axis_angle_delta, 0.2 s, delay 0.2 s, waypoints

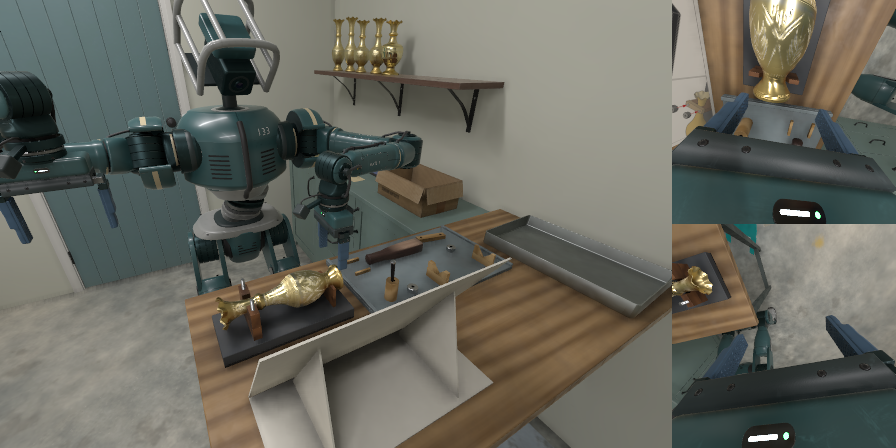R 349 -350 1117, 0 0 -100, 0 -100 0, 110. L 419 117 970, 0 0 -100, -100 3 0, 94. Base. Camera 978 -179 1379, -78 42 -46, 47 88 2

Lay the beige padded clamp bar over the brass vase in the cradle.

right position: 0.0 0.1 0.1
left position: -2.2 9.8 -1.0; rotation: 0.10 0.17 -0.98 1.9
base: -0.1 0.0 0.0
